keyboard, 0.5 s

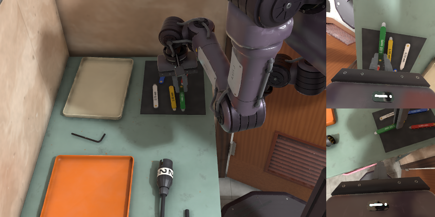R 157 834 762, -54 83 15, 26 0 96, 0. L 33 847 869, 12 99 0, -99 12 -2, 13. Base. Camera 895, -2 73 68, 100 3 0

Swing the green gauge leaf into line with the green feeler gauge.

R> a71 f14 w7 j1 L> a6 w5 q30 x3
